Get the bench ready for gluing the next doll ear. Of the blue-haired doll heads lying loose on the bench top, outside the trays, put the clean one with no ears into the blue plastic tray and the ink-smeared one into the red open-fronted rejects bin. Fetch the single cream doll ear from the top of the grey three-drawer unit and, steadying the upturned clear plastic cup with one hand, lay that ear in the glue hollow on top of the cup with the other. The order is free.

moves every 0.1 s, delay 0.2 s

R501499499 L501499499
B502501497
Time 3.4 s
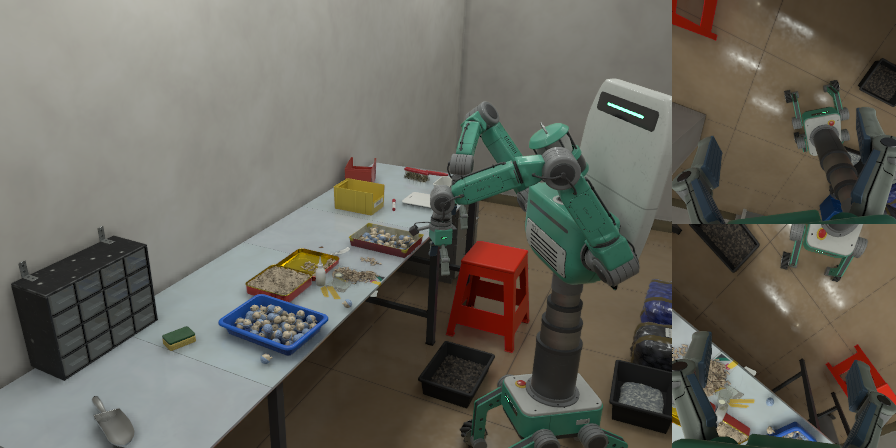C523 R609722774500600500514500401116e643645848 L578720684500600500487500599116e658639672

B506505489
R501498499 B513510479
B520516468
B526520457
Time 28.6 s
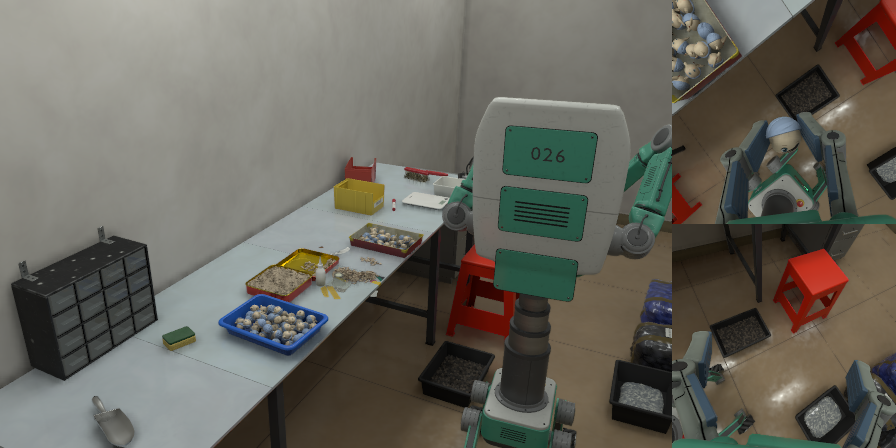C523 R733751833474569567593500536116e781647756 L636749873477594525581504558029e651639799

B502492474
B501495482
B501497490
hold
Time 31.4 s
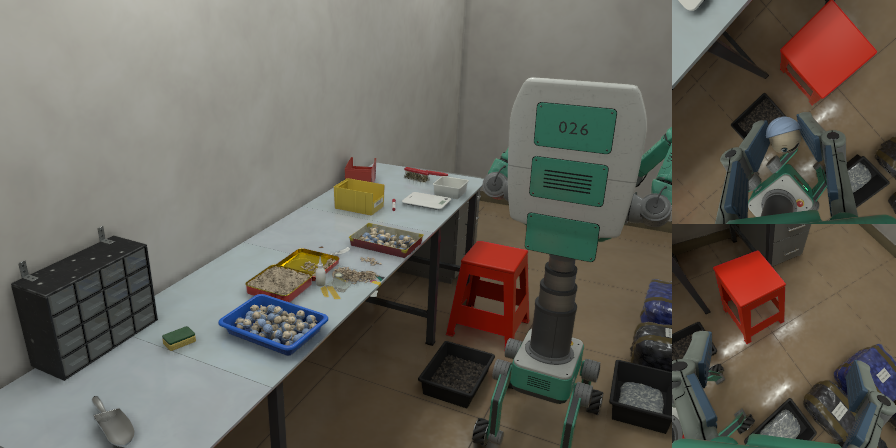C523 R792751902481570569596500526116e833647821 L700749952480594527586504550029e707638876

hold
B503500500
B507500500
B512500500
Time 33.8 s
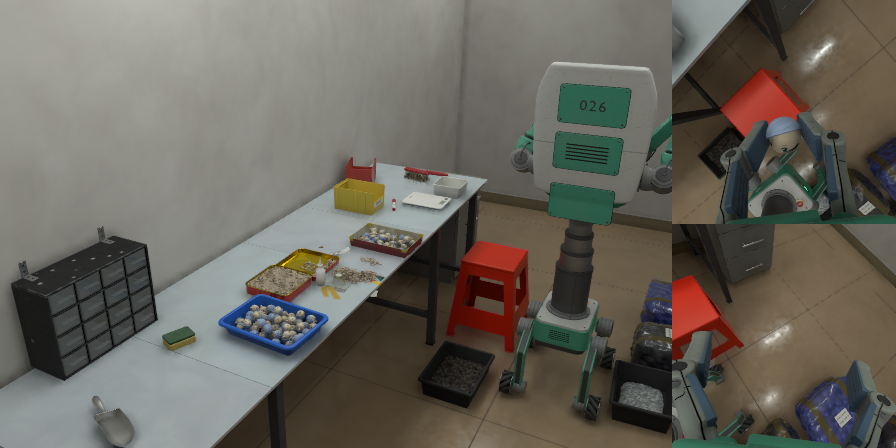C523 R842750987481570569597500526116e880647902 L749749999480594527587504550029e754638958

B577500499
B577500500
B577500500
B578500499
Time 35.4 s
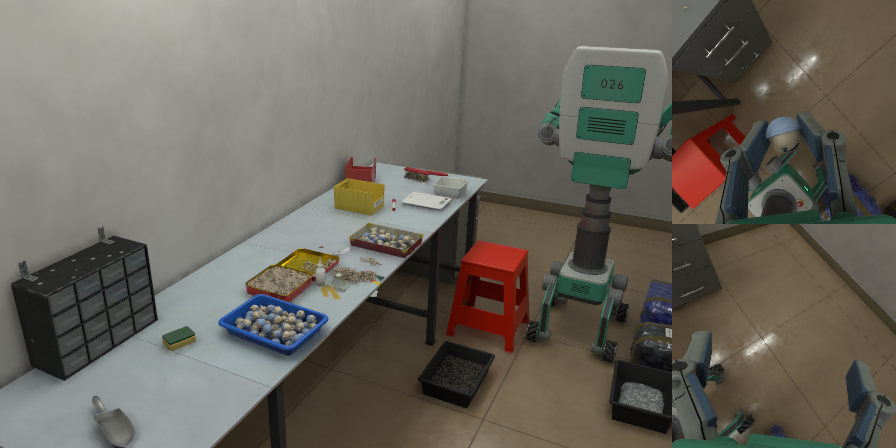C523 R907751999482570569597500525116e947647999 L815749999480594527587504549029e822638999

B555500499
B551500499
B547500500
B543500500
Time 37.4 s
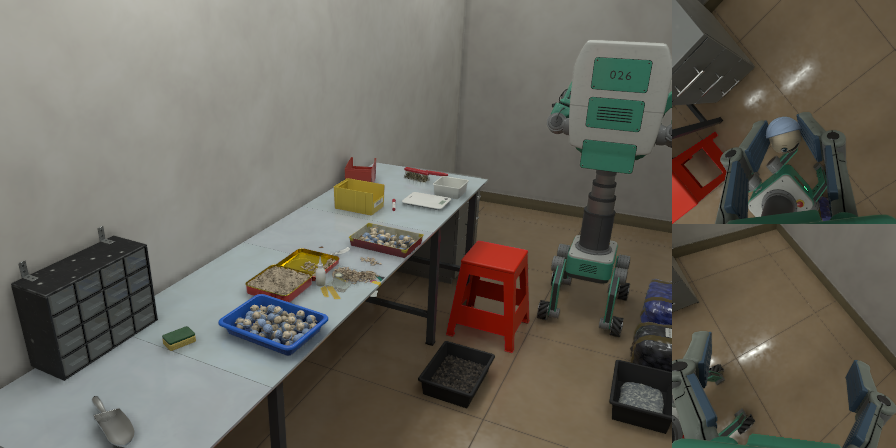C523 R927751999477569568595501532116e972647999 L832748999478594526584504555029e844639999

B534542565
B536546571
B539549577
B540551580
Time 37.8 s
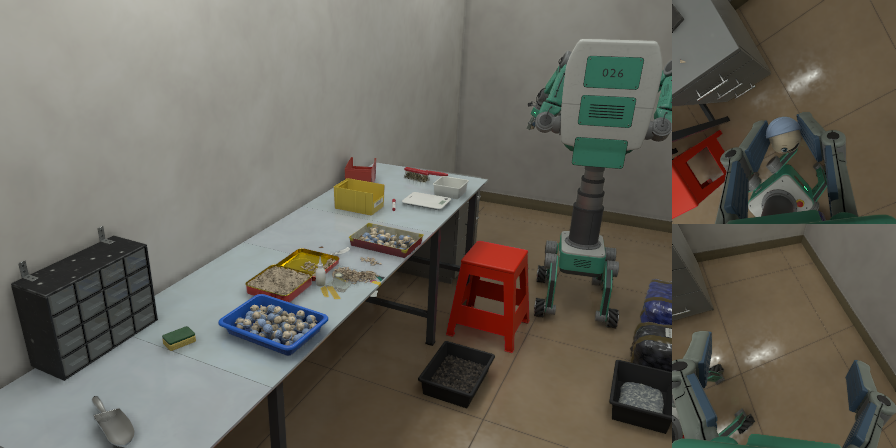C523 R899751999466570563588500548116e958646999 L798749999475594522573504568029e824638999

B541552581
B541554583
B541554582
B540552580
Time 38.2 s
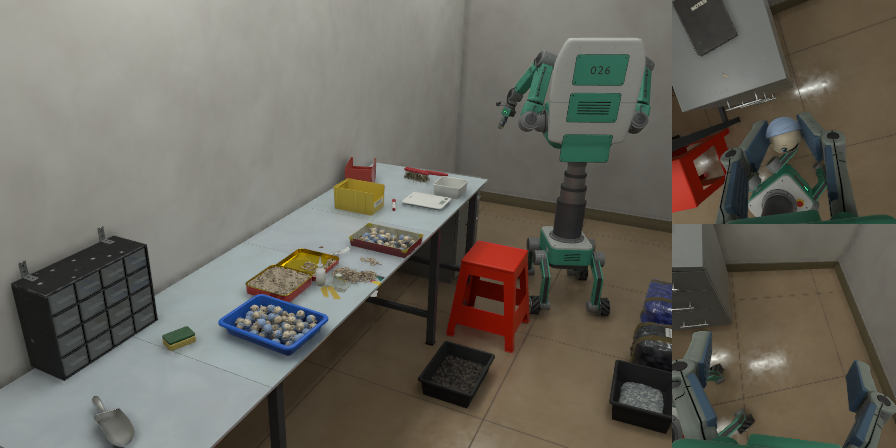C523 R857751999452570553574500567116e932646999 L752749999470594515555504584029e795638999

B538549576
B536546572
B533542565
B530537558
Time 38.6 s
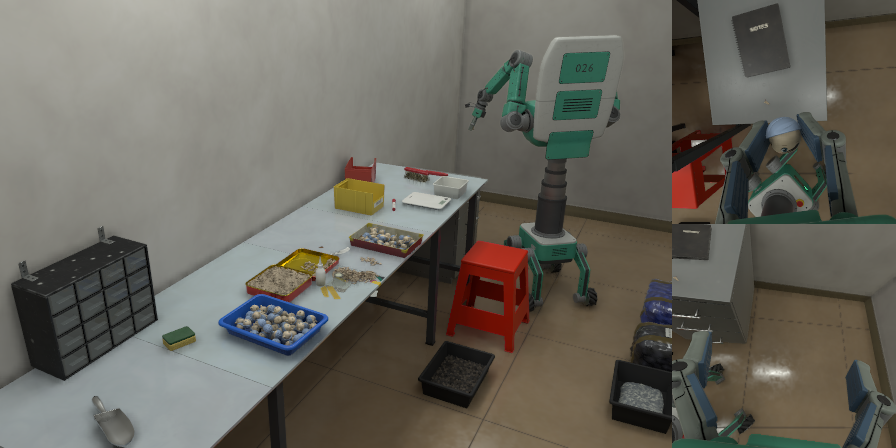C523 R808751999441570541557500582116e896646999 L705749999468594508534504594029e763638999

B525532550
B521526542
B516520532
B511513521
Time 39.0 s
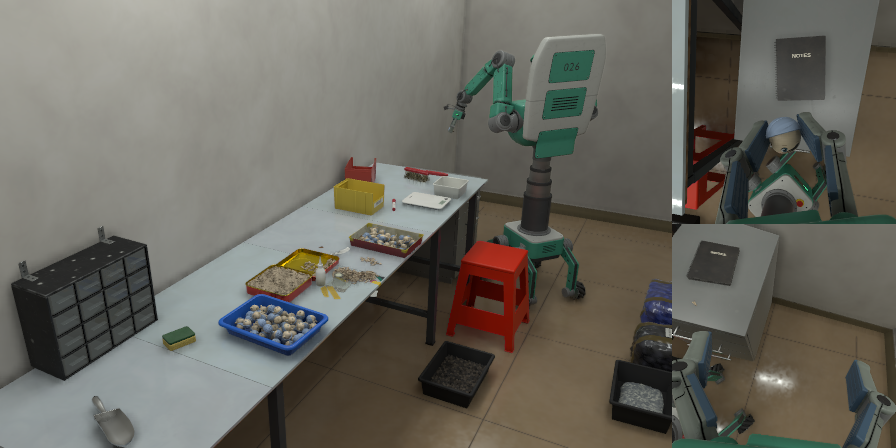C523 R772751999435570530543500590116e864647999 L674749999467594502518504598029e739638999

B506506510
hold
hold
hold
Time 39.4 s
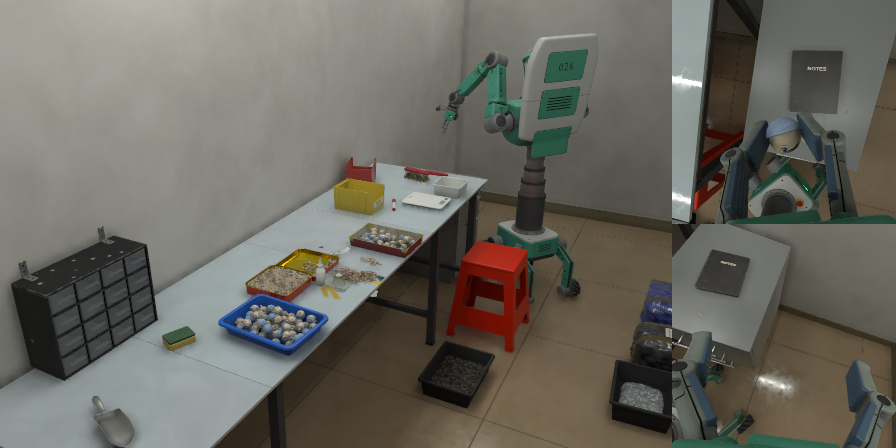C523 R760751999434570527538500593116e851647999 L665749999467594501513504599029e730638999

hold
hold
hold
hold
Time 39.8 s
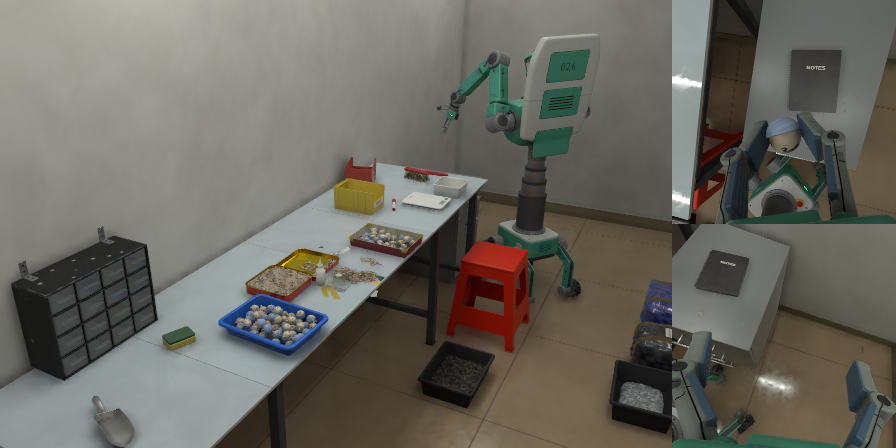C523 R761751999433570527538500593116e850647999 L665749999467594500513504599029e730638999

hold
hold
R496503496500498501460 L495499495
R491509492500497502460 L488499489
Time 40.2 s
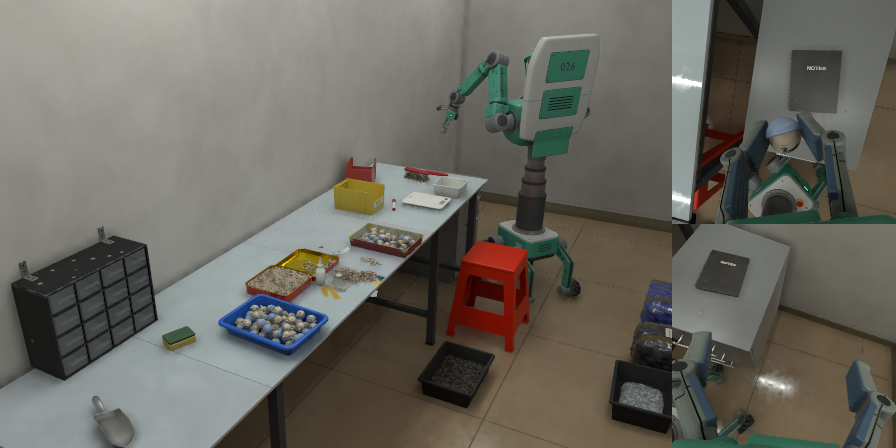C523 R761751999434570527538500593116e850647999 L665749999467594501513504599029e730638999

R484517487500494503460 L477500482
R477524481500491504500 L467501475
R471531477500489505460 L459502469
R468534474500488506460 L456501466
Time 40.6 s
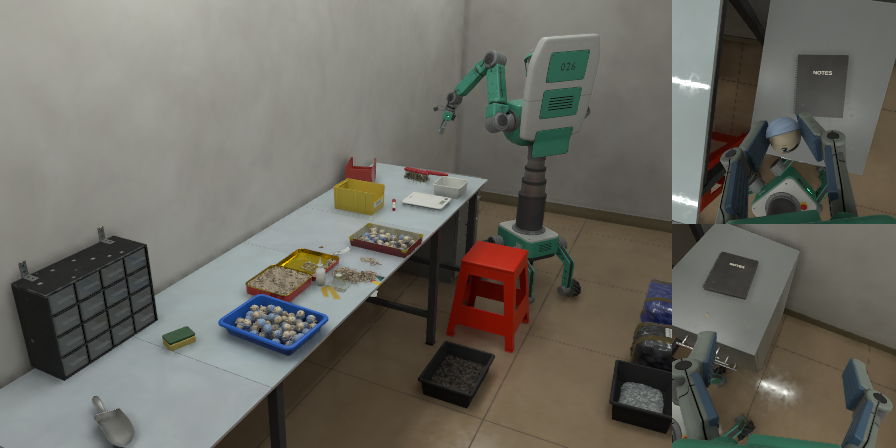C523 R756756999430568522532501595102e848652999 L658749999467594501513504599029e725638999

R467535473500487507460e477556530 L455501465
R468535473500487507500e478558525 L455500464
R468535473499487507500e479560520 L454500464501500500500
R468535474499487507500 L455500465
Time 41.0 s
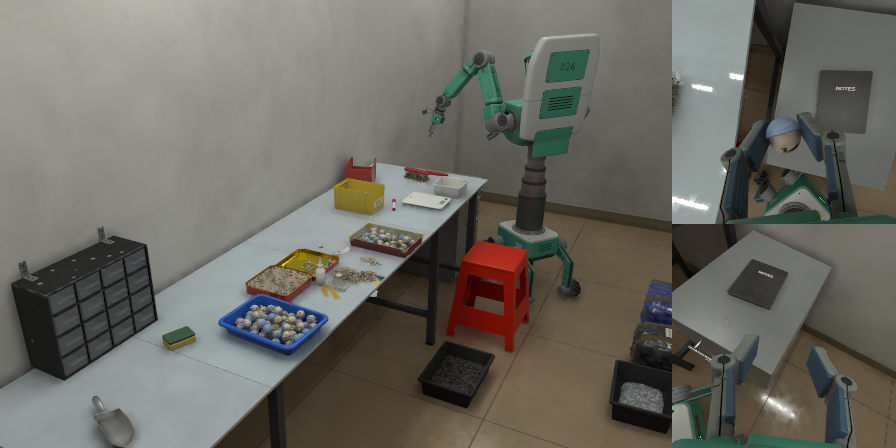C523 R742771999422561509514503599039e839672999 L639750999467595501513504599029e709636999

R468534474500487507500 L455500466
R469535474500487507500 L456500466
R470535474500487507500 L456500466
R470536474500487506500 L456500465500499501500
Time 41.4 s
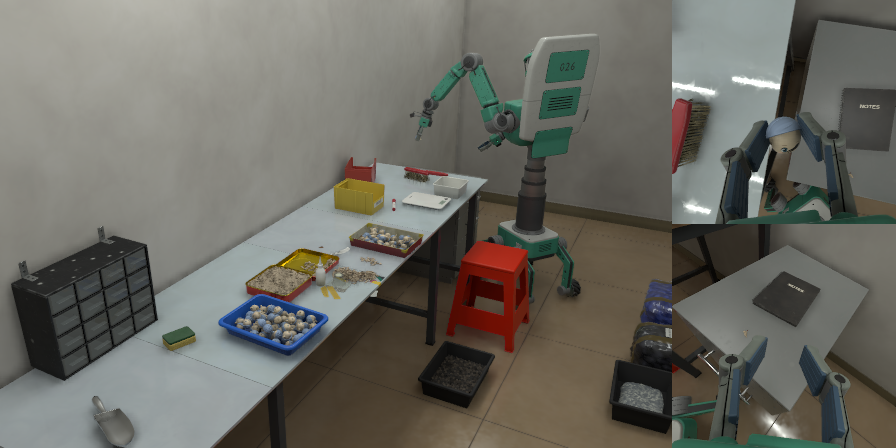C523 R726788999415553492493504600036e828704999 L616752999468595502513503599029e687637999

R469535474500487506500 L456500465
R469534474499487507500 L456500466
R469535475500487507500 L456500466500500500500
R470536476500487506500 L456500466
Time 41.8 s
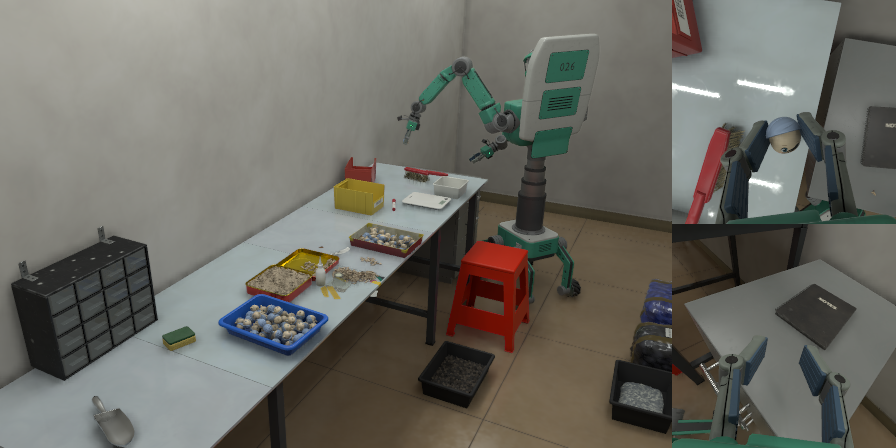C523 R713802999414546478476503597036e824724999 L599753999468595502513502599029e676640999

R474534479500489505500 L456500466
R480534484500492504500 L456500466
R487531489500495503500e498554458 L456499466
R493526493e497538465 L456500465501500501500e471529471
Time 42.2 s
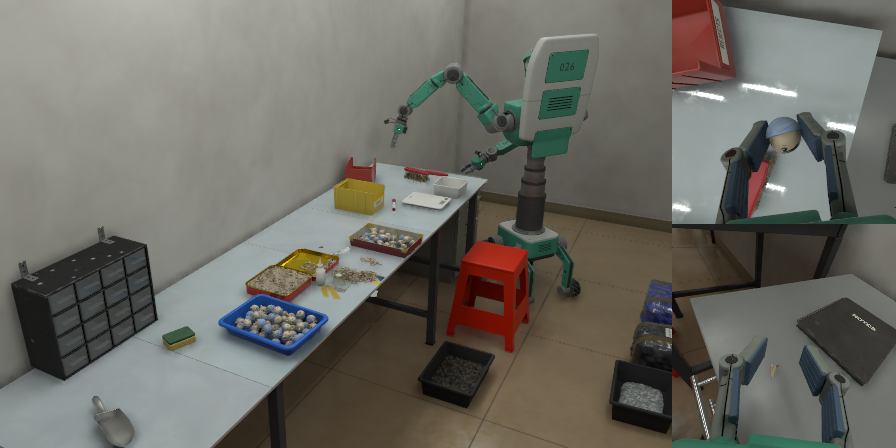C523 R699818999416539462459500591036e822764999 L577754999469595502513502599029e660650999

R497518497e497522477 L456500466e471533472
R499511498e496512486 L456500466e472538477
Re497505493 L456500467e473542482
R501500500 L457500467
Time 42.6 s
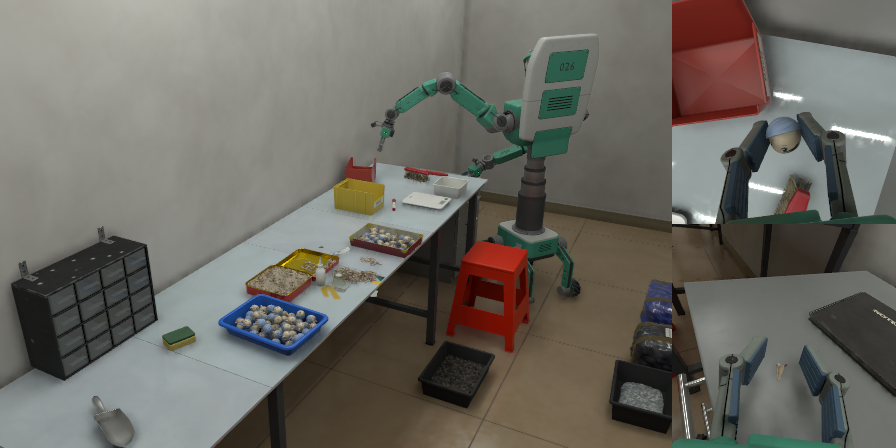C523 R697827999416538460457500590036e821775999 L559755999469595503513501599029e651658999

L460500468
L465500472
L474499479500499501500
L485497486
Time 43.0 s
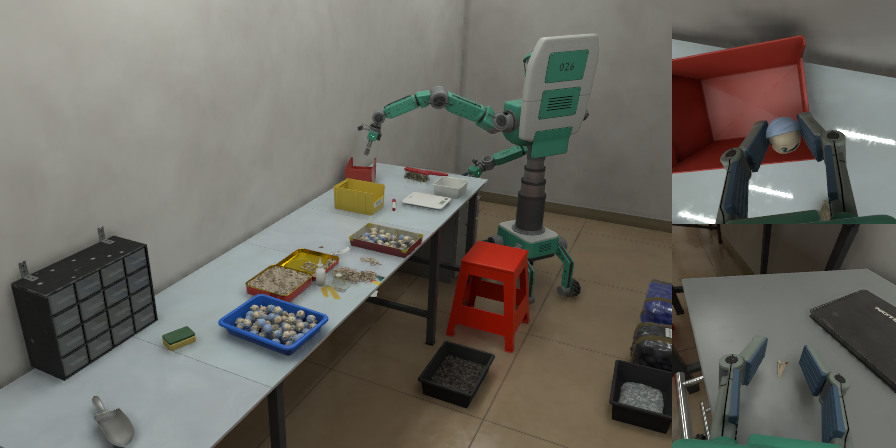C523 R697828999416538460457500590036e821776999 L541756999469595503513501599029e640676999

L495496494
L501496498
hold
hold
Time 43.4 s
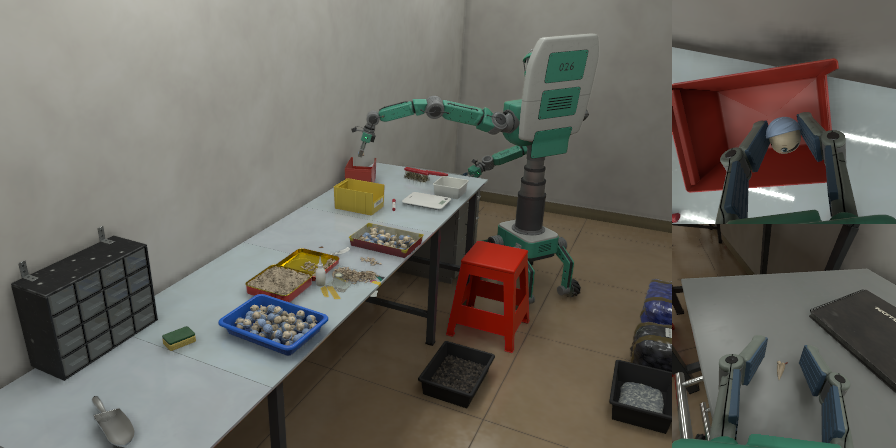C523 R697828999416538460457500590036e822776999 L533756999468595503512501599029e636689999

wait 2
L505498501
L507497501
R501498500
hold
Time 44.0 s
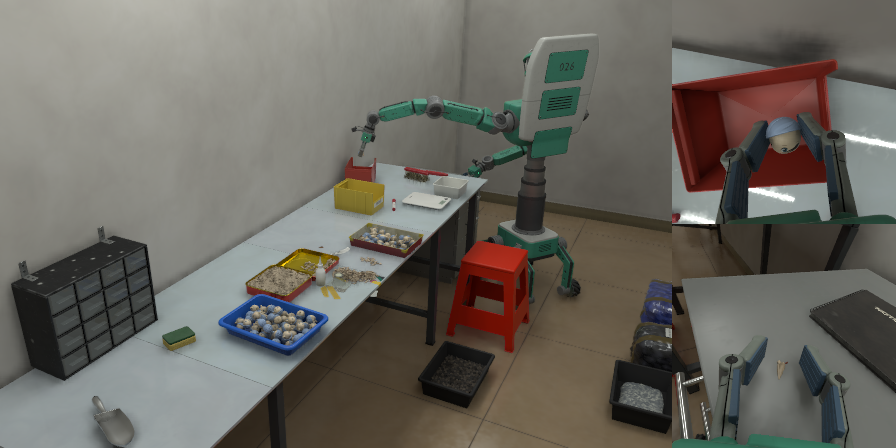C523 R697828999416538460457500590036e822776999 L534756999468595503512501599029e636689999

hold
R500501500 L503503499
R500503500 L504508499499500500500
R499506499 L503517498498500500500
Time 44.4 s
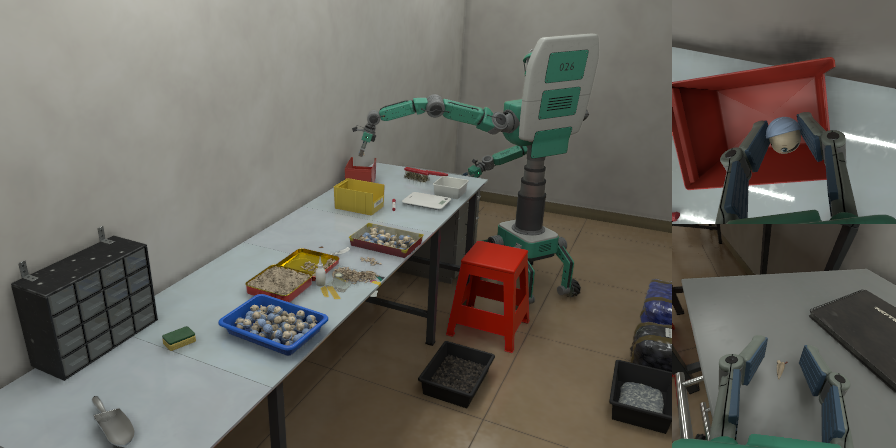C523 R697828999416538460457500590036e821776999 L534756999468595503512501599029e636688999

R499508498500500501500 L503524498497500500500
R499509498 L502531496496500501500
R500507499 L503534496496500501500
R501505500 L503535496496500501500
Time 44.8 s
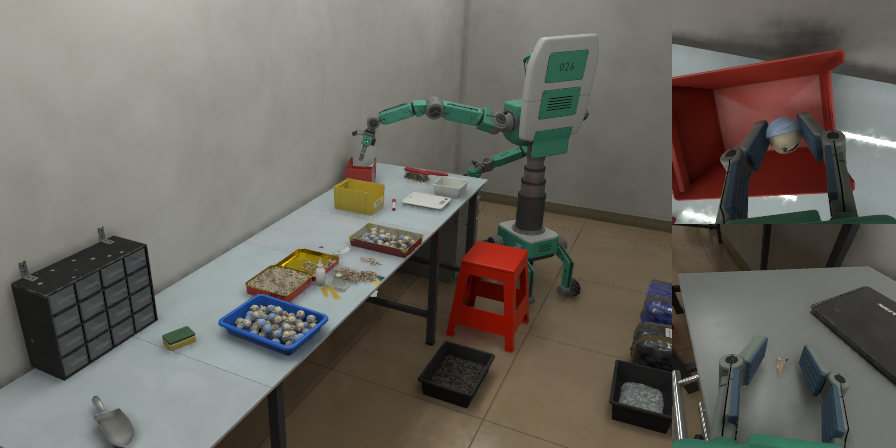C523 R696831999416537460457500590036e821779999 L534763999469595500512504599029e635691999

R501504500500500500490 L502532497496500500500
R501504500500500499490 L502528498497500500500
R501504500500500499490 L503523498498500500500
L503517499
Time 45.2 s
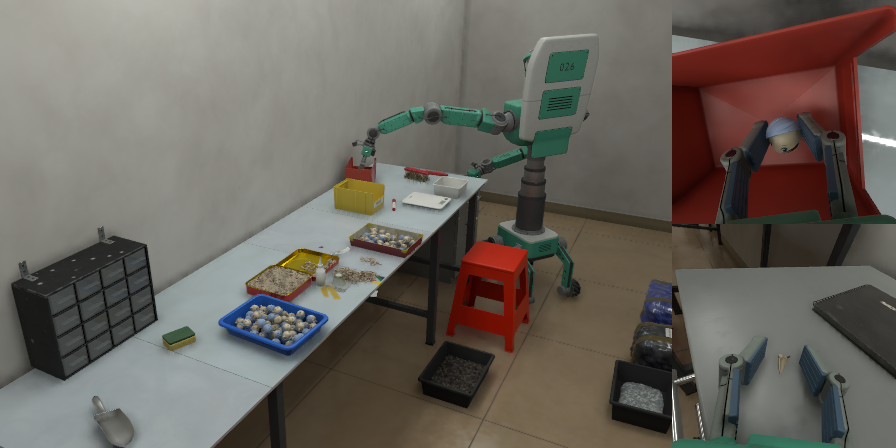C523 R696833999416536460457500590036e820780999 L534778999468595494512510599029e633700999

R502504499501500499479 L503512500
L503507500
L504503500500500501511
L504500500
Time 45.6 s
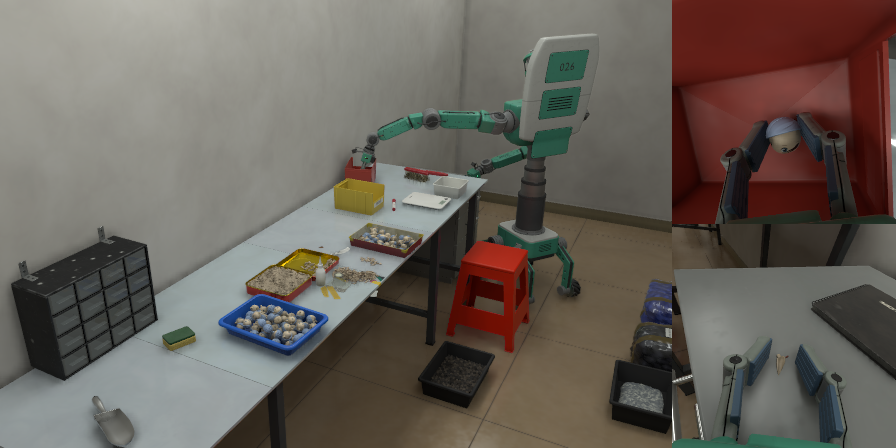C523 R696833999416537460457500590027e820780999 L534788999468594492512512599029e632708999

R501505501
hold
R501499500500500500497
hold
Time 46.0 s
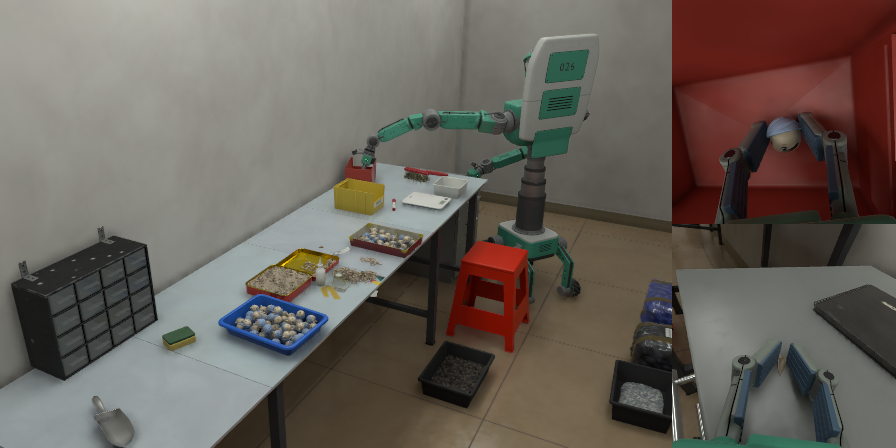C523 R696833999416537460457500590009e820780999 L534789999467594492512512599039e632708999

hold
hold
L504497499
hold
